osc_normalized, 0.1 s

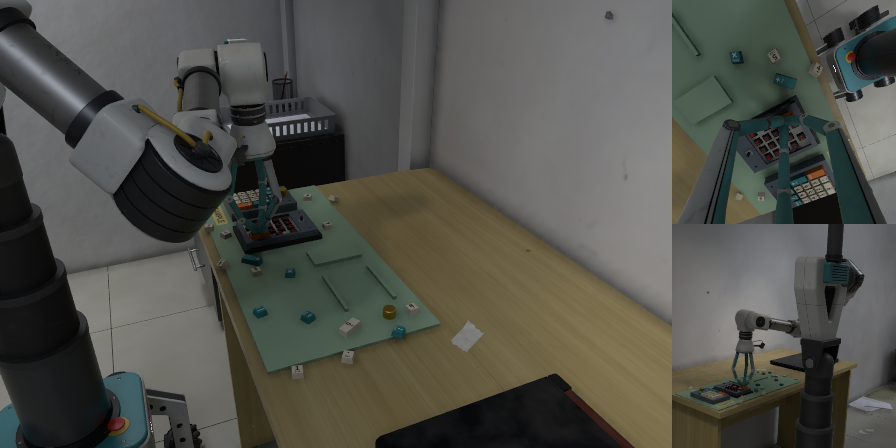R 418 -65 46, 0 0 -100, -52 85 -1, 0, tips 0 -5 200, 4 3 200, -5 3 200. Base. Camera 222 -960 528, 32 82 -47, 93 -37 -2

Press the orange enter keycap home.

[0.000, 0.000, -0.031, 0.000, 0.000, 0.000, 1.00, 0.000, 0.000, 0.000, 0.000, 0.000, 0.000, 0.000, 0.000, 0.000, 0.000, 0.000, 0.000]
